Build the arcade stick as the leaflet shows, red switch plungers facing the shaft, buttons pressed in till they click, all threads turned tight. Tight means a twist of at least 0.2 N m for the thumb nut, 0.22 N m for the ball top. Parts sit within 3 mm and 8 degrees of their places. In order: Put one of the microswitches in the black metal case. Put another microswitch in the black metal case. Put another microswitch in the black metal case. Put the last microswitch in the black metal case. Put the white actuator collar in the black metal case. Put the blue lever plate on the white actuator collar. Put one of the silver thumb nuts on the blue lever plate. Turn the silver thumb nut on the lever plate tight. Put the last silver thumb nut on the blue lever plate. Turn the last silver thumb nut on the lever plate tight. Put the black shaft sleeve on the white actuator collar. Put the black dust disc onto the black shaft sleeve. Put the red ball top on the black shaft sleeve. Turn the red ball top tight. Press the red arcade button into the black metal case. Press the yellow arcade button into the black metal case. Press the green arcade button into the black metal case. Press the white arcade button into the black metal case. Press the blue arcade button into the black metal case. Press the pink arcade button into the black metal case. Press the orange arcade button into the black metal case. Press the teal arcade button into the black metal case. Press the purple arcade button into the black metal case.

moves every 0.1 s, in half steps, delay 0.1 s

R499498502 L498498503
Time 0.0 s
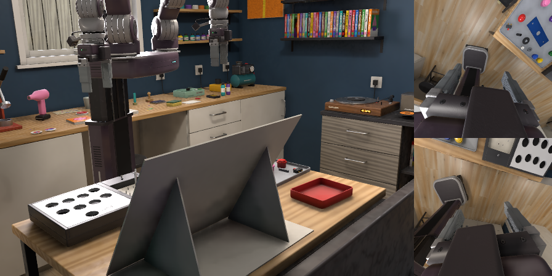C514 R422537550500600501467501406094e423428597 L515529637500600500467500406094e484431685

B504500500
B515500500
B530500500
B543500500
R516500498 L517506497 B552500500
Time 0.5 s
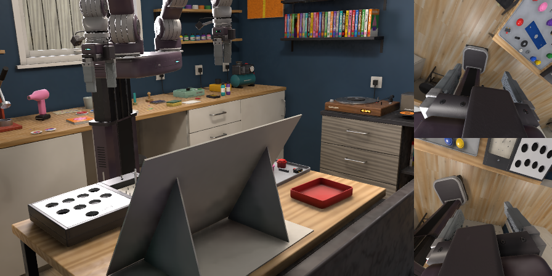C514 R428537548501600501467501406094e429428595 L521528635501600500467500406094e489431683

B557500500
B556500500
B549500500
B538500500
B525500500
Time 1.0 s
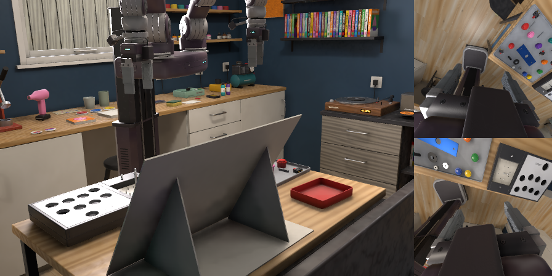C514 R457537538499600501467501406094e455428586 L550529625499600501467500406094e515431674

hold
hold
hold
hold
hold
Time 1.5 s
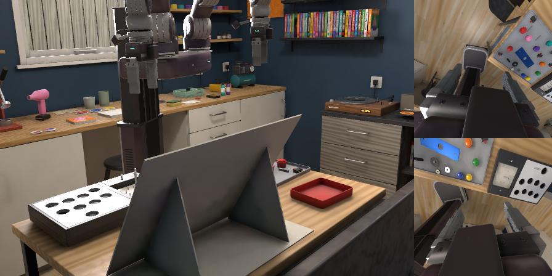C514 R459537537500600501467501406094e460428584 L551528624500600500467500406094e521430672

hold
hold
hold
hold
R498500503 L498500503
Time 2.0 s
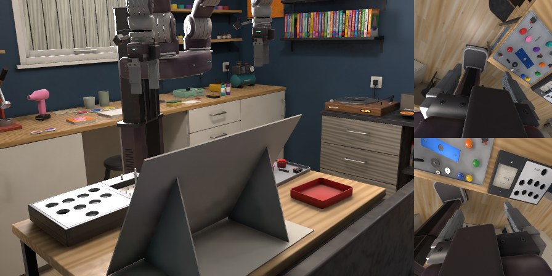C514 R460537537500600501467501406094e461428584 L553529624500600501467500406094e521431672

R501510503e501512498 L501510503e501512498
R501526503e500528500 L501526503e500528500
R499540502e499542497 L499542502e498542499
R499548502e499548494 L499550502e501548496
R499550502e499548494 L498550503e502548497
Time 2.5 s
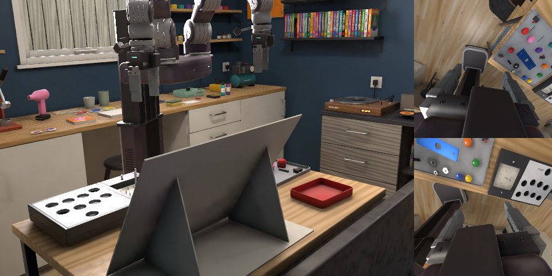C514 R460544537500600501467501406094e461433583 L553536624500600501467500406094e521436671

R499546504e499546497 L498544503e501544498
R499536504e499542502 L501536503e500540500
R498522503e500534507 L501524503e498534503
hold
hold
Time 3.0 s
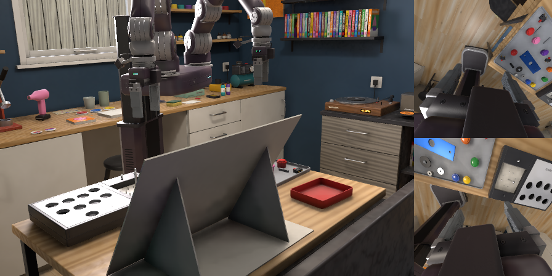C514 R460554537500600501467501406094e461445583 L553546624500600501467500406094e522447671

R499498502
hold
hold
R508486503500500500494 L505500529
R522478503500498500482 L512500558
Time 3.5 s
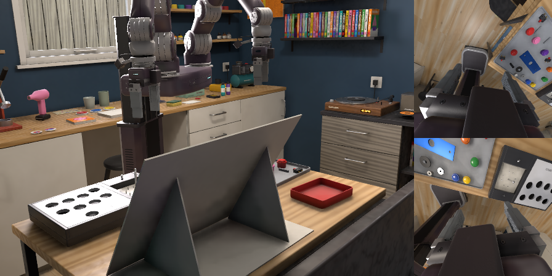C514 R460554537500600501467501406093e461445584 L553545624500600501467500406094e521447671

R546490504 L522498594
R568514502498498499481 L528498617
R589542499498498499500 L531500631
R602562498500496500484 L531500635
R609572498 L532498636
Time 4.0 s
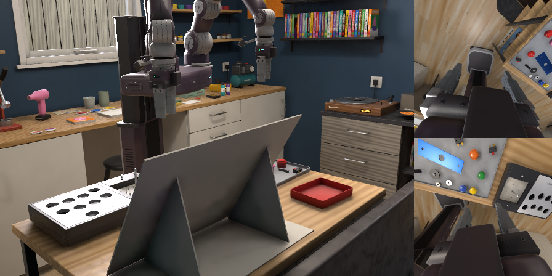C514 R477557537499600501469501405043e468446582 L559546652499600499467499406094e522441685

R611572499499496497500 L532498634
R610572501498496496500 L528500624
R607574501 L523500611
R603580501497496498500 L518498586
R594584500 L513498564
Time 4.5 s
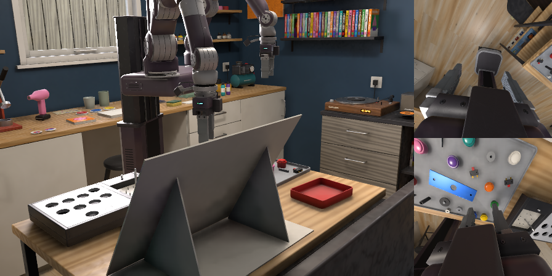C514 R505577536499600501472501404041e486461573 L566545682499600499467499406094e523436701

R575584499 L507498536
R555578500499498497500
R531566501
R513552502
R503532502
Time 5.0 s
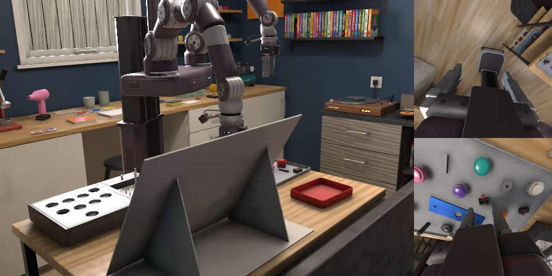C514 R520597536499600501474501404041e499480567 L568545688500600500467500406094e524436704

R499516502 L498500503
hold
R499500502
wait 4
R498496503 L498498503
L498498506
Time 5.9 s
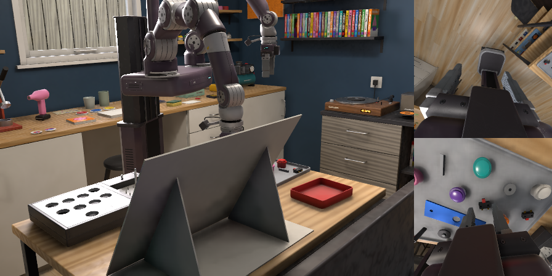C514 R520601536500600500474500404041e500484566 L568545688500600500467500406094e524436704

R498496503
L498498503
hold
L499498502
R497506501
R495520497
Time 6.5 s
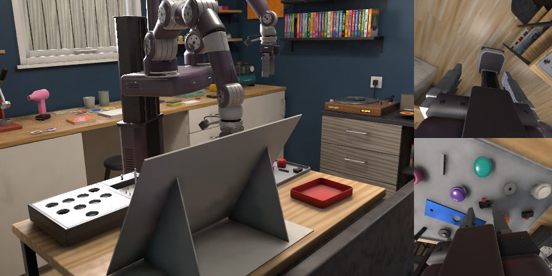C514 R520600536500600500474500404041e500483566 L568545689500600500467500406094e523436704

R493528496
R496528499
R499522502
R499518502
R499510502
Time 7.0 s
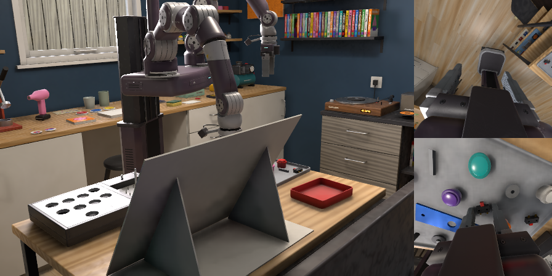C514 R519607535499600501474500404041e501489565 L568545689500600500467500406094e523436704

R498506503
hold
hold
R498500503
R498496503498500499460
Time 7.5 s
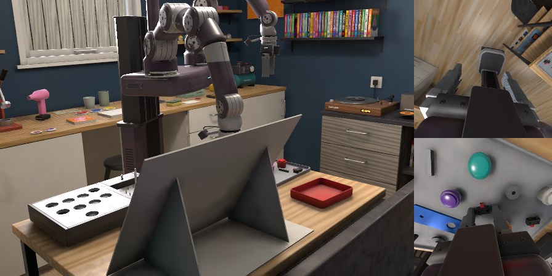C514 R519608535500600501474501404041e501490564 L568545689499600500467500406094e524436704

hold
R499494502
hold
hold
hold
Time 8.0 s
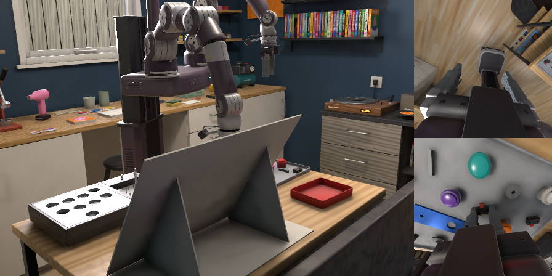C514 R519607535500600500474500404027e500489565 L568545689500600500467500406094e523436704

R494476501500502500500
R484454499500506500500
R461434491500512500500
R433430485500518500500
R407436477500520500500
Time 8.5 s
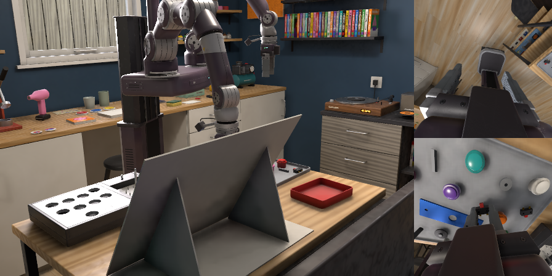C514 R516599534500600500469500405027e497482565 L568545689499600500467500406094e523436704

R390446471502520501500
R382454468501522503500
R379460468501522503500
R379464468501522503500
R379464468499522502500
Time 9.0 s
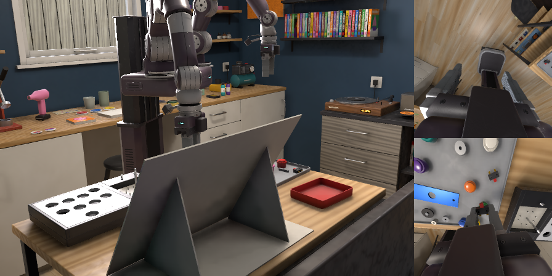C514 R489586526501600500452500412027e478470564 L568545689499600500467500406094e524436704

R377470469499522502500
R376478471501520503500
R384496472501520503500
R399514474499518502500
R428538482499512502500
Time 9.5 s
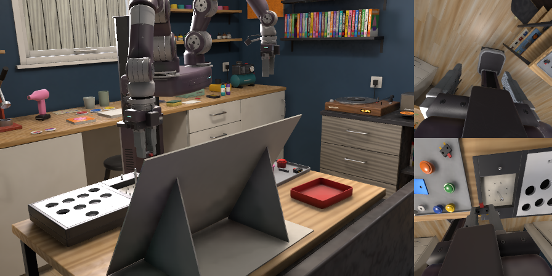C514 R458580518501600500436501423027e459469561 L568545689499600500467500406094e524436704

R454554489499506502500
R479556496498504503500
R493546500
R499530502
R499516502
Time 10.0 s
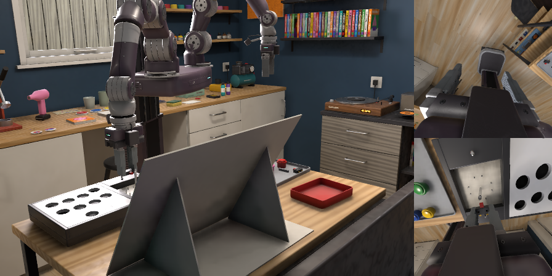C514 R447592515500600500431500428027e453479556 L568545689500600500467500406094e524436704

R499506502
hold
hold
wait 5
R504508498
R506520494
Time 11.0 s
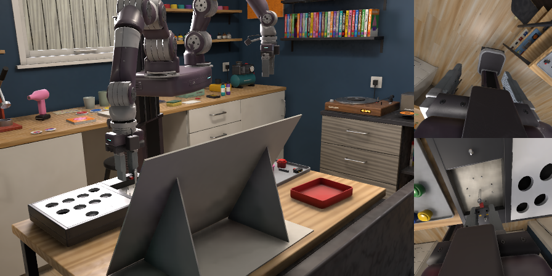C514 R447595515500600500431499428027e453481556 L568545689500600500467500406094e524436704

R505526496
R503524499
R499520502
R498516503
hold
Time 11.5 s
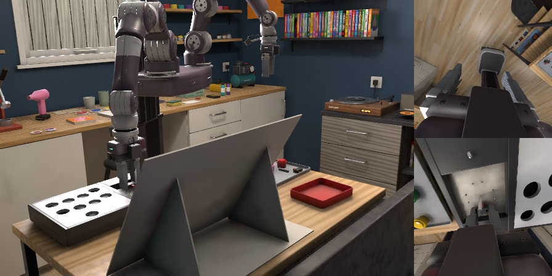C514 R448601513500600500431500428027e453486554 L568545689500600500467500406094e524436704

hold
hold
R499500504
R499498504500500500510
R499496504500500500506
hold
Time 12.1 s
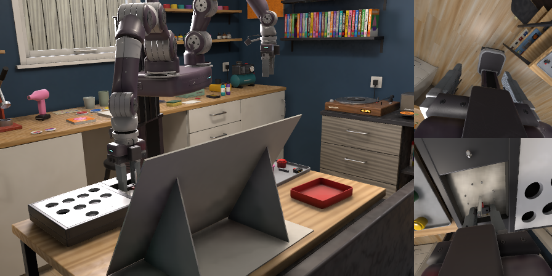C514 R448602514500600500431500428037e453487554 L568545689500600500467500406094e524436704

hold
R499498502
hold
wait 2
R499472502
R499446502
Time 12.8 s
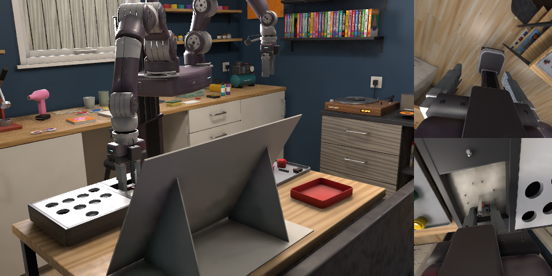C514 R448601514500600500431500428033e453487554 L568545689500600500467500406094e524436704

R501418503
R502402504
R511406505
R525424509501500498503
R554448519
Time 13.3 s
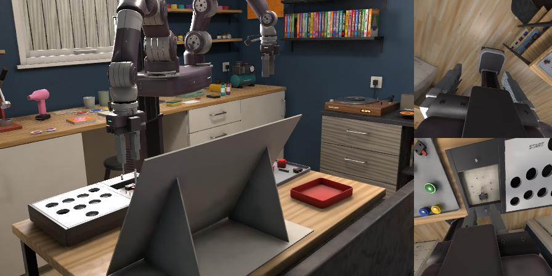C514 R450580514500600499431499428033e454472560 L568545689500600500467500406094e524436704

R584468529
R607490537
R620506543
R624516544501502498500
R624518544501502498504
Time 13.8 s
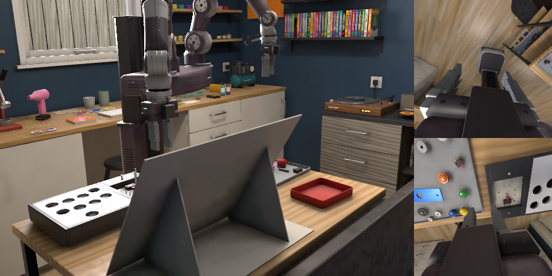C514 R475576522499600499431499428036e467464565 L568545689500600500467500406094e524436704

R624520544
R625520546
R626520545
R626518545
R626518545501502496500
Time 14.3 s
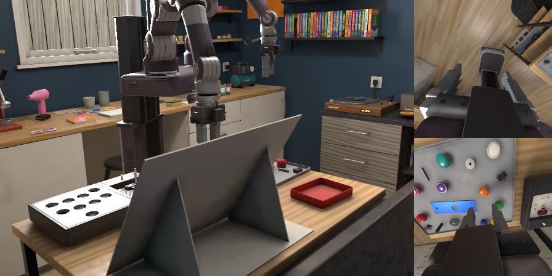C514 R507582533499600500430499428040e487467569 L568545689500600500467500406094e524436704

R625518546
R624520544
R624520544
R626520545
R626518545501502498500
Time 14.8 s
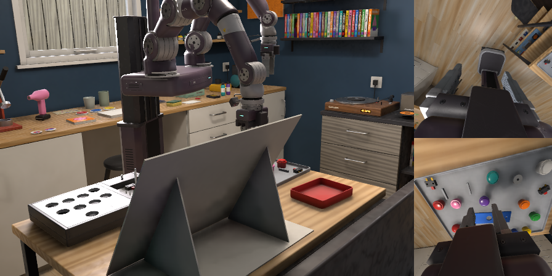C514 R539587544499600500430499429040e507475576 L568545689500600500467500406094e523436704

R623520545
R617524544
R603532537
R581540530
R548546517
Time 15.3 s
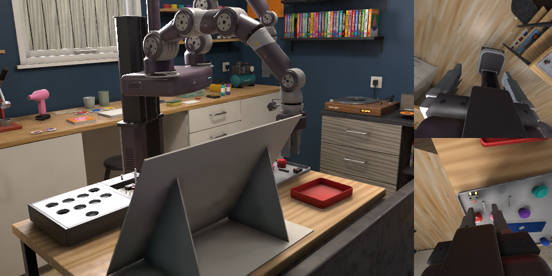C514 R569594555499600500429499430040e524490583 L568545689500600500467500406094e523436704

R522546507
R508532503
R501516503
R499504502499500497500
hold
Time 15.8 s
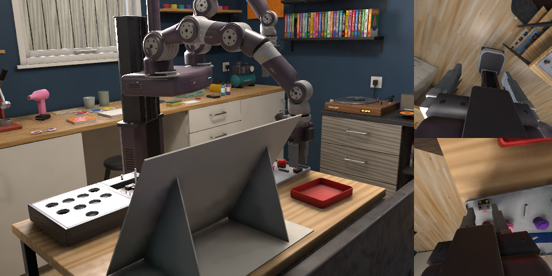C514 R574603556499600500429500430040e528502585 L568545689500600500467500406094e523436704

hold
R498506499500506500500
R498512499500510500500
R498516499500510500500
R498518499
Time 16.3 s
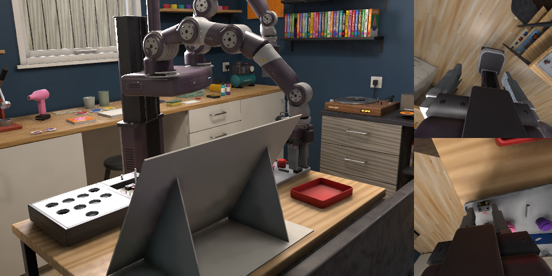C514 R574605556500600500426500433040e528503585 L568545689499600500467500406094e523436704

R497518501498502499500
R497514501
R499508502
hold
hold
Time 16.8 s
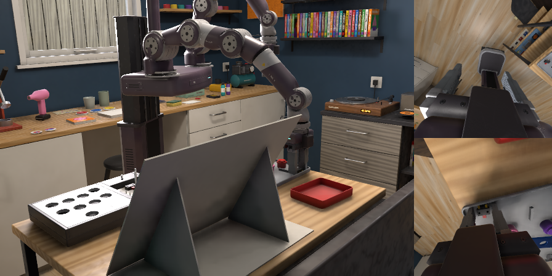C514 R573608556500600500425500434040e528507584 L568545689500600500467500406094e523436704

hold
R499500502
R499496502500500500460
hold
hold
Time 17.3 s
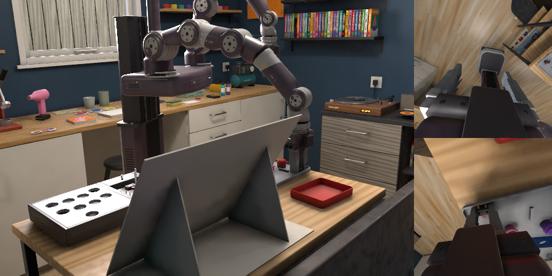C514 R574608556500600500425500434027e528506584 L568545689499600500467500406094e523436704

R497496501
hold
hold
hold
R497472501
R491446499
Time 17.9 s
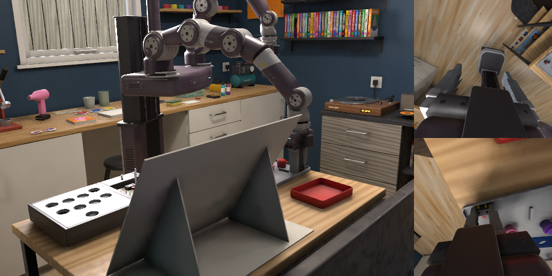C514 R573608556500600500425500434027e528506584 L568545689499600500467500406094e523436704

R472426488
R445422478500498500500
R416430464
R394444454502496501500
R381460448
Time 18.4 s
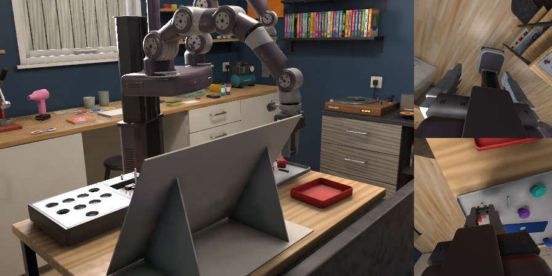C514 R563591551501600499425500434027e521487582 L568545689499600500467500406094e523436704

R375472446501498503500
R373482445499498504500
R373484445499496502500
R373486445499496502500
R373484445
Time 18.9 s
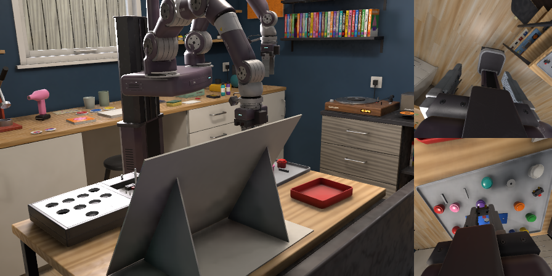C514 R532584537501600500427501432027e503474573 L568545689499600500467500406094e523436704

R373486445499498504500
R373484445
R373486445499498502500
R373484445499496502500
R372484447
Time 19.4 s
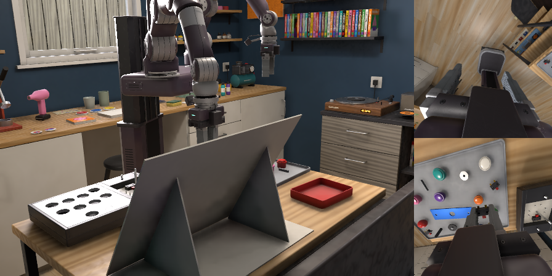C514 R500581522501600500429501430027e484470564 L568545689499600500467500406094e523436704

R372484447
R375488446499498502500
R382494451499496502500
R404510461
R431528471
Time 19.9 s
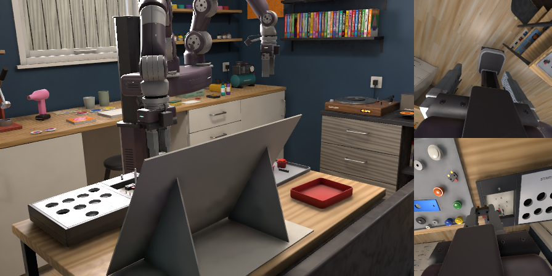C514 R469578508501600500431501428027e465473558 L568545689499600500467500406094e524436704

R459550485
R482566495
R493566500
R497554501
R499534502
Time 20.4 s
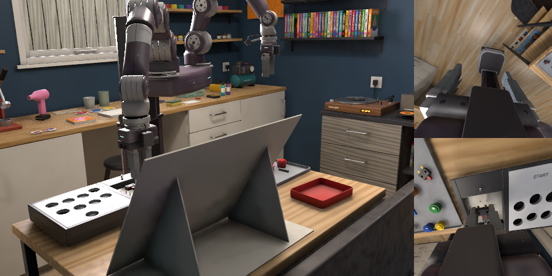C514 R459591503501600501431501428027e460485553 L568545689500600500467500406094e524436704

R499516502
R501504503
hold
hold
hold
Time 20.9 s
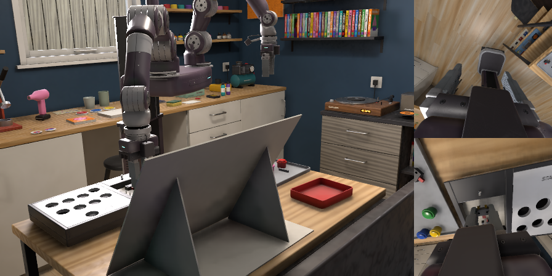C514 R459596503501600500431500428027e460489552 L568545689500600500467500406094e524436704

R499512502
R499524502
R499528502
R499522502
hold
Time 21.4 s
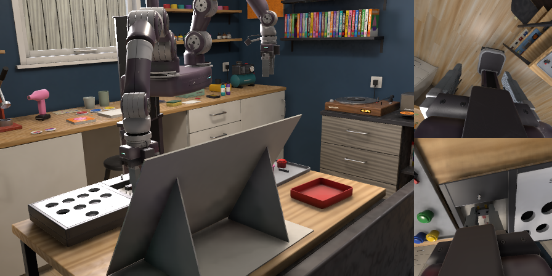C514 R459601503501600500431501428027e460492551 L568545689500600500467500406094e524436704

hold
hold
hold
hold
R499498502500500500510
R499496502499500502506
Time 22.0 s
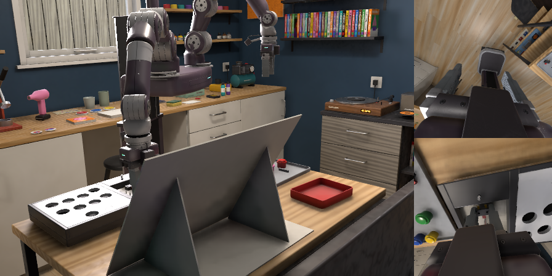C514 R459602503501600500431501428028e460493551 L568545689500600500467500406094e524436704

hold
hold
hold
hold
R499474504
R499446504
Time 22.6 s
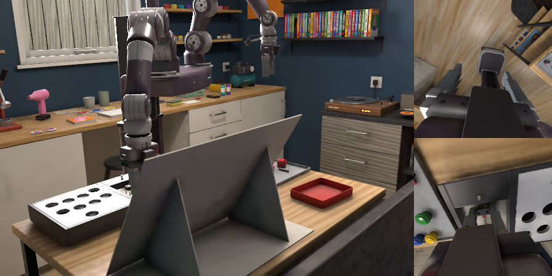C514 R459602503500600500431500428033e460493551 L568545689500600500467500406094e524436704

R499418502
R501404503501498498503
R508410503501492498500
R520430506502488501503
R545462508502482501500
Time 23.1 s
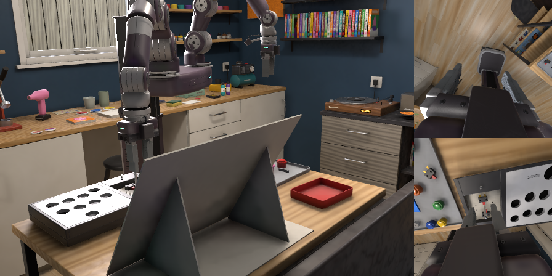C514 R460583503501600499432500426036e460478555 L568545689500600500467500406094e524436704

R571490513500478500504
R595518515500472500500
R610538518501466498500
R614552520501464498500
R608558518500466500500
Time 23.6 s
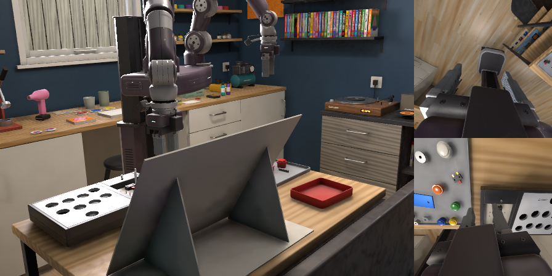C514 R480582506500600500451500413041e472477557 L568545689500600500467500406094e524436704

R590562516500468500500
R568562514499474497500
R539556509499484497500
R518546505
R506530502498498499500
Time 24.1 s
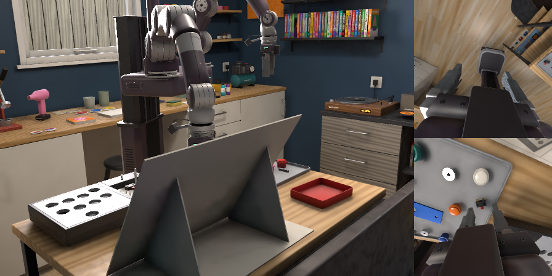C514 R500598510500600501474501404041e485490555 L568545689500600500467500406094e523436704

R501516503
hold
hold
hold
R499510504498502499500
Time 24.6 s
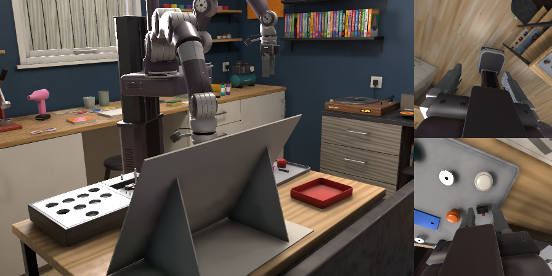C514 R501603510500600500475500403041e486494555 L568545689500600500467500406094e523436704

R500522507498504499500
R498526506
R498518503
R498508503500500500500
hold
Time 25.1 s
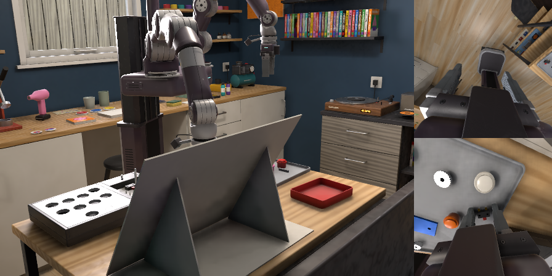C514 R501608511500600500473500404041e486498554 L568545689500600500467500406094e523436704

hold
hold
R499498502
R499496502500500500460
hold
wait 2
